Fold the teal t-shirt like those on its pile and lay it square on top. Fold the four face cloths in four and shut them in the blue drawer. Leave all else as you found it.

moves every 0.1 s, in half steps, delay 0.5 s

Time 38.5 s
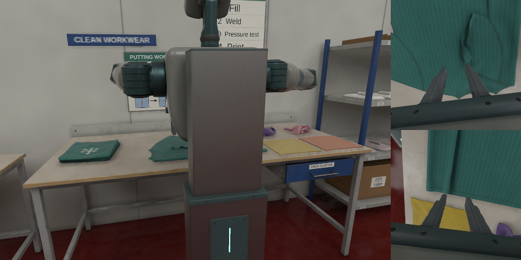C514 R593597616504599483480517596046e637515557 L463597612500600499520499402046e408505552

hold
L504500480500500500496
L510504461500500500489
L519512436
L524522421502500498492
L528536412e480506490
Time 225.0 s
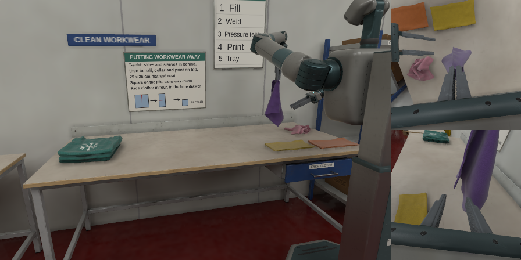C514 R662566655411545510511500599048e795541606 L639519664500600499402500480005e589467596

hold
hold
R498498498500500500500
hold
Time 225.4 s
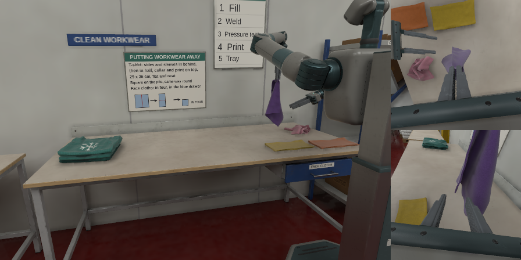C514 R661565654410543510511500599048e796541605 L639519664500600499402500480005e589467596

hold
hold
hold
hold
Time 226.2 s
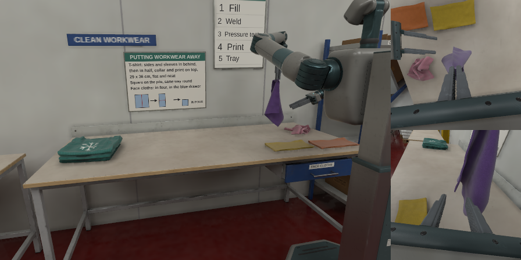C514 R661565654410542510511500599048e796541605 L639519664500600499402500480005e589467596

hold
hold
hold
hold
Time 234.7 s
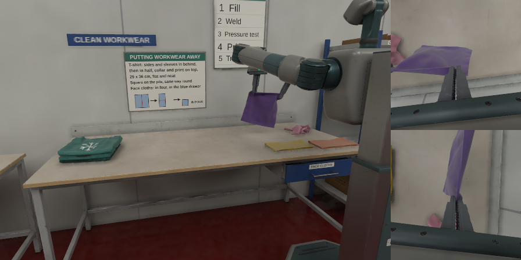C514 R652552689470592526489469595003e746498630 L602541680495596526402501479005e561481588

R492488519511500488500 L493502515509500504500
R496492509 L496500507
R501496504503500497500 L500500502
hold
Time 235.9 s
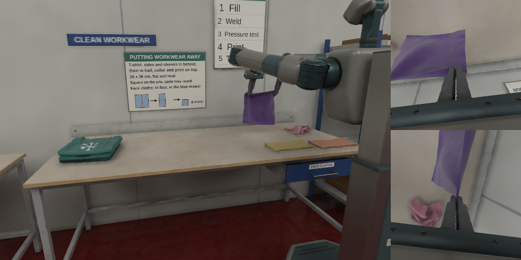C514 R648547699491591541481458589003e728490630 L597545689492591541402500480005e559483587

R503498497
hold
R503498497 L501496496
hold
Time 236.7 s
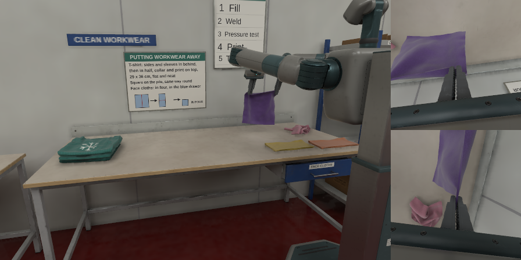C514 R648547699491591541481458589003e729490630 L598545689492591541402500480005e559483587

hold
hold
hold
hold
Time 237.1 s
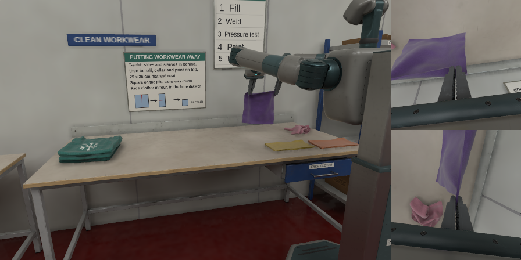C514 R648547699491591541481458589003e729490630 L598545689492591541402500480005e559483587

hold
hold
hold
hold
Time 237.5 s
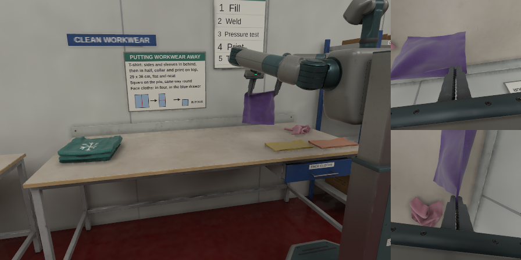C514 R648547699491591541481458589003e729490630 L598545689492591541402500480005e559483587

hold
hold
hold
hold
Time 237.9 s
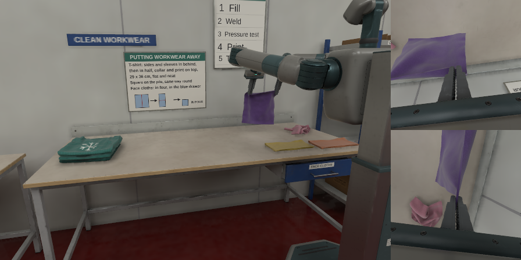C514 R648547699491591541481458589003e729490630 L598545689492591541402500480005e559483587

hold
hold
hold
hold
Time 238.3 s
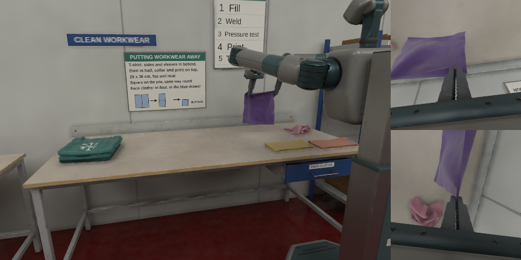C514 R648547699491591541481458589003e729490630 L598545689492591541402500480005e559483587

hold
hold
hold
hold
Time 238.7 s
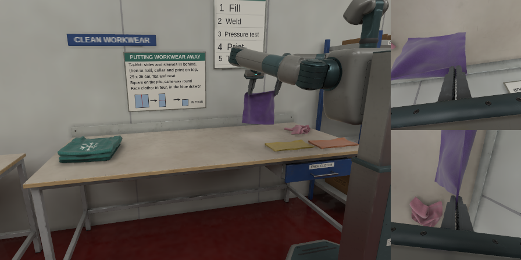C514 R648547699491591541481458589003e729490630 L598545689492591541402500480005e559483587

hold
hold
hold
hold
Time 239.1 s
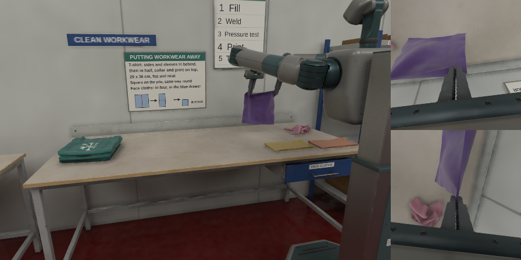C514 R648547699491591541481458589003e729490630 L598545689492591541402500480005e559483587

hold
hold
hold
hold
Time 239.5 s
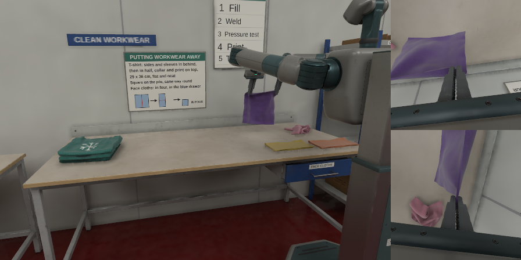C514 R648547699491591541481458589003e729490630 L598545689492591541402500480005e559483587

hold
hold
R500500510502500500500 L498500510502500500500
R496502526504500501500 L495504521504500501500
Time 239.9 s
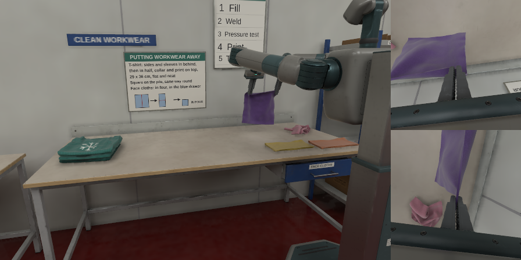C514 R648547699491591541481458589003e729490630 L598545689492591541402500480005e559483587

R491506543508500502500 L490510537506500501500
R488510555510500502500 L488514546510500502500
R490518555512502503500 L488522546511500505500
R493524543514502503500 L490530537511500505500
R498536520514500503500 L495540515509500504500
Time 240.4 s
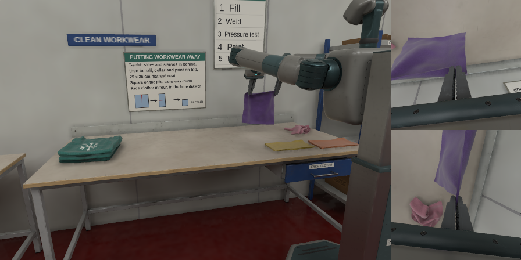C514 R648547700491591541481458589003e728491630 L597545690492591542402501480005e560484588

R502544498514500503500 L501546494508500502500e492526500
R507552477512500503500e532528505 L506554471e481522492
R510558463509500504500e533528507 L509558457
R512560455508500502500 L511558451498500500500
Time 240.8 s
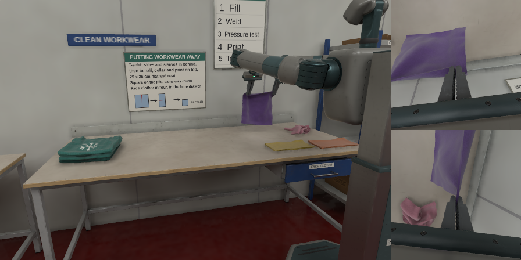C514 R646550709491589545482454587003e723494630 L595548697491589546402501480005e562488590

R512558455508500502500 L511556451494500499500
R512554454506500501500 L511554451492500498500
R513552452506500501500 L511552449492500498500
R513550448506500501500 L512550447492500500500
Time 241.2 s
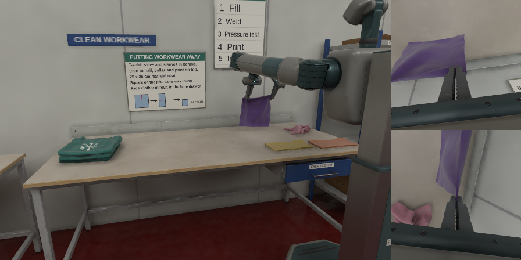C514 R646558709490585552483447583003e728499631 L595557697490586549402500480005e559491589

R513546448506500501500 L512548445492500500500
R514546446506500501500 L514546446492500498500
R516546446506500501500 L514546446492500498500
R514546444506500501500e523524499 L512546445492500498500
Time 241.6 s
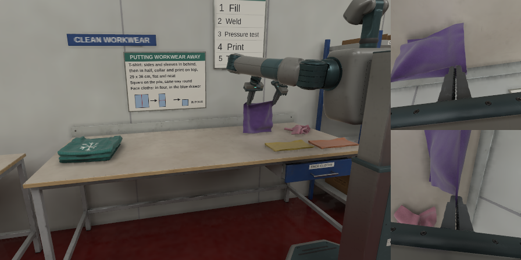C514 R647568702489582556483443581003e734503631 L597566689491588547402501480005e555494587

R512546443506500501500 L512546443492500498500e493518496
R514546444506500501500 L512546443492500498500
R514544444506500501500 L512546443492500498500
R514546444506500501500 L512548443492500498500
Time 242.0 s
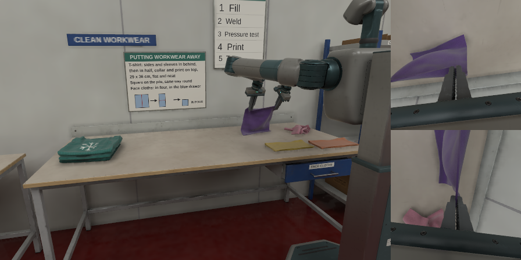C514 R649576693488580559484440578003e739508631 L599575680491590543402500480005e552498585

R514546446506500501500 L512548445490500500500
R513546448506500501500 L512548445488500499500
R513546448506500501500 L512548445486500499500
R514546446506500501500 L512550443486500497500
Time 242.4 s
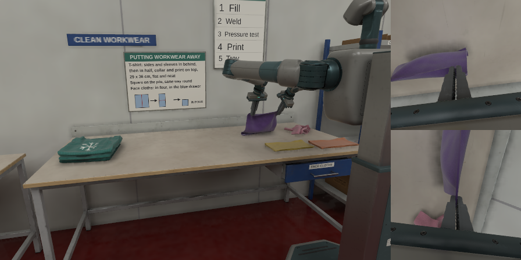C514 R651584684488578562484437576003e742512631 L601583671492592539402501480005e549500583

R514546446508500502500 L512548445486500497500
R514546446508500502500 L512548445486500497500
R514546446508500502500 L512548445486500497500
R514544446506500501500 L512548445486500497500
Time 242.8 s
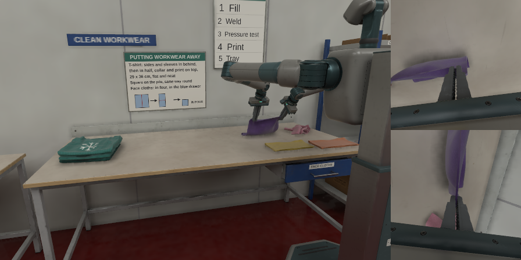C514 R653593675487575564485434574003e744519630 L602592662493594534402500480005e548504582

R514544446506500501500 L512546445486500497500e503520503
R512542445508500502500e496542491 L512548445486500499500
R514542446508500502500 L514548446484500499500
R511538447510500502500 L514548446482500496500
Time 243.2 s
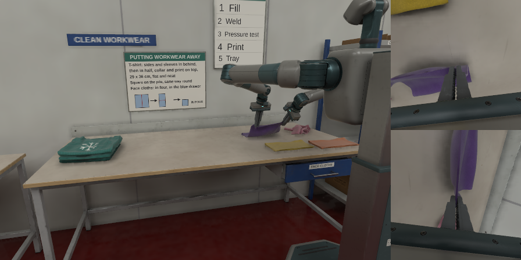C514 R655601666486573567485431571003e745526629 L604600653495596527402500480005e547509581

R513540448508500502500 L512548445479500495500
R511536449508500502500 L511544449479500495500
R512530455508500502500 L510538455480500496500
R510524463508500502500 L508530463484500499500
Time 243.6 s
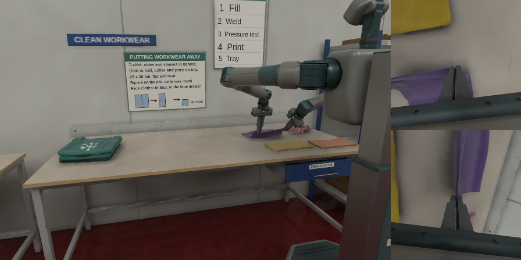C514 R657608657486570570486428568003e744534628 L606609644496598519402500480005e547511581

R508516473 L506522473488500499500
L504512482
R502502492
hold
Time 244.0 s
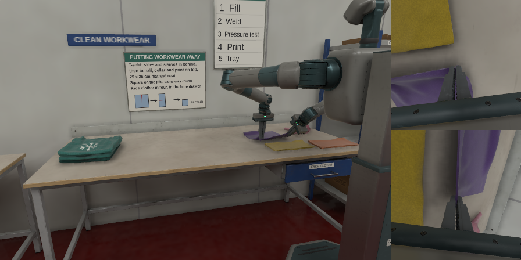C514 R659615649485566573487425565003e744542625 L608617635499600507402501480005e548516582

hold
R502498498
hold
R502498500500500500510 L498498498500500500510
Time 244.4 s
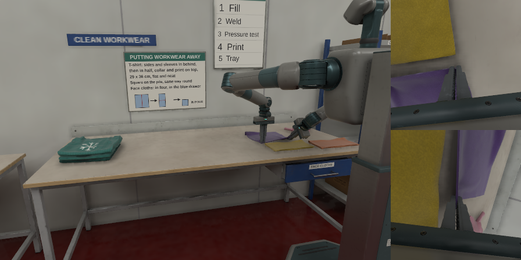C514 R660618645484564575487423563003e743545624 L609621631500600501402500480005e548518582

R502496500500500500504 L495498497500500500505
R502494502498500500500 L491498496500500500505
R500492502e499486506 L489498495
R499492504496500499511 L489498495500500500510
R499492504 L488498497
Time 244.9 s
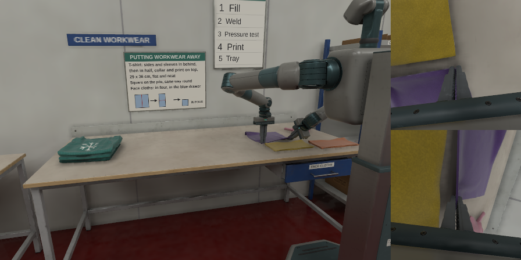C514 R659618644485564575487423563005e743545624 L609621631500600500402500480010e548518582

R499492504496500499506 L488498497498498500510
R502494502 L488498497
R502494502 L491498496
hold
